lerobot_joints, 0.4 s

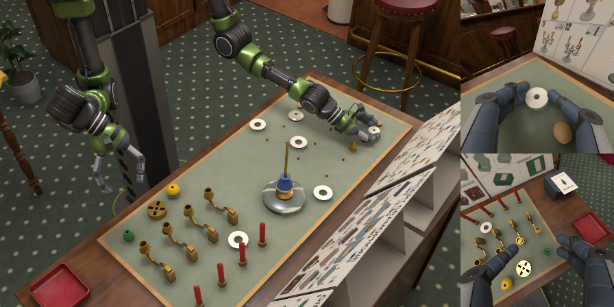R joints 41 -5 136 50 -104 85, 446 -397 239, 53 -23 -82, -40 -92 0, 60, tips 0 -39 145, 12 38 147, -12 38 147. L joints 7 14 65 -13 -18 115, 701 395 30, 49 74 -46, 76 -62 -19, 30, tips 0 25 146, 12 -20 147, -12 -24 147. Torso joints 718. Base. Camera 1183 -724 1112, -50 48 -72, 72 70 -4
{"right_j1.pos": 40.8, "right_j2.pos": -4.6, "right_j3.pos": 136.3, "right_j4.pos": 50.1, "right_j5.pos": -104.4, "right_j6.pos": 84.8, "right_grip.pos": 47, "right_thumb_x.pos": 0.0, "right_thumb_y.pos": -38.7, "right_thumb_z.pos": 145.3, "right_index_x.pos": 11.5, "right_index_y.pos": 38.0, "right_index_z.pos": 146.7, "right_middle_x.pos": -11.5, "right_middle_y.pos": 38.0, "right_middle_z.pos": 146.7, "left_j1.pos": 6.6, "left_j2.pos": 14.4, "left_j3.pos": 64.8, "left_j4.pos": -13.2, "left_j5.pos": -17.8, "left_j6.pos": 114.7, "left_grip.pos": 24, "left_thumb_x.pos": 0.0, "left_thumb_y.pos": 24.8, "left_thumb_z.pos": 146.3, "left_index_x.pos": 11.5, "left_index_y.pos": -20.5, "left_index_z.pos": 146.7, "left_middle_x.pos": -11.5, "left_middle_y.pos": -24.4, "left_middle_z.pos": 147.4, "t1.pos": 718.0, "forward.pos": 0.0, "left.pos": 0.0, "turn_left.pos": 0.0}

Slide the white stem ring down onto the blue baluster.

{"right_j1.pos": 40.8, "right_j2.pos": -4.6, "right_j3.pos": 136.4, "right_j4.pos": 50.1, "right_j5.pos": -104.4, "right_j6.pos": 84.9, "right_grip.pos": 47, "right_thumb_x.pos": 0.0, "right_thumb_y.pos": -38.9, "right_thumb_z.pos": 145.3, "right_index_x.pos": 11.5, "right_index_y.pos": 38.3, "right_index_z.pos": 146.7, "right_middle_x.pos": -11.5, "right_middle_y.pos": 38.3, "right_middle_z.pos": 146.7, "left_j1.pos": 6.7, "left_j2.pos": 14.5, "left_j3.pos": 64.4, "left_j4.pos": -13.3, "left_j5.pos": -18.0, "left_j6.pos": 114.7, "left_grip.pos": 12, "left_thumb_x.pos": 0.0, "left_thumb_y.pos": 19.4, "left_thumb_z.pos": 143.6, "left_index_x.pos": 11.5, "left_index_y.pos": -20.1, "left_index_z.pos": 145.1, "left_middle_x.pos": -11.5, "left_middle_y.pos": -18.7, "left_middle_z.pos": 144.6, "t1.pos": 717.8, "forward.pos": 0.0, "left.pos": 0.0, "turn_left.pos": 0.0}
